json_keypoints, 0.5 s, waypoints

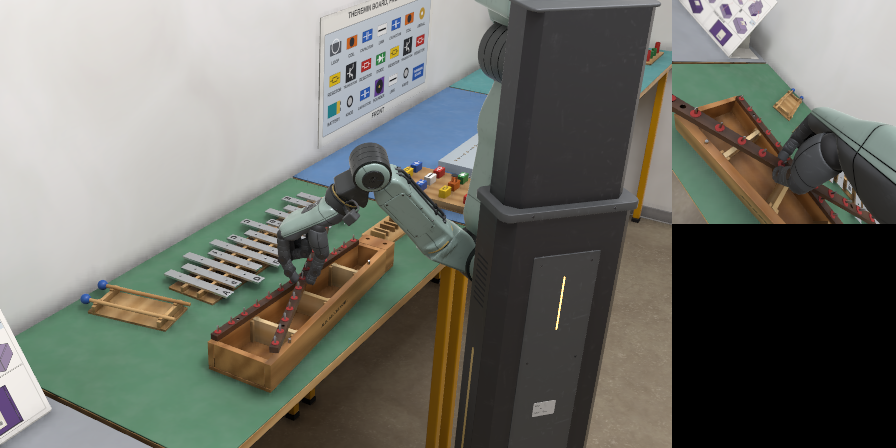R 82 403 135, -1 -2 -100, 50 86 -2, 2, tips 19 42 149, 22 71 150, 8 54 76, -14 52 67. Base. Camera -1387 787 994, 86 -26 -44, -28 -96 3
{"arm": {"points": [82.7, 405.4, 255.2, 76.2, 393.6, 135.5, 87.3, 412.4, 135.0], "thumb": [19.0, 41.7, 148.5], "index": [21.7, 71.4, 149.8], "middle": [8.0, 53.9, 75.9], "ring": [-13.7, 51.8, 67.3]}, "base": [0.0, 0.0, 0.000]}

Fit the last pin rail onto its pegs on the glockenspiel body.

{"arm": {"points": [93.0, 345.2, 235.6, 84.6, 332.8, 116.1, 98.6, 347.6, 115.3], "thumb": [20.7, 53.2, 144.9], "index": [23.1, 60.4, 146.2], "middle": [8.0, 53.9, 75.8], "ring": [-13.7, 51.0, 67.6]}}
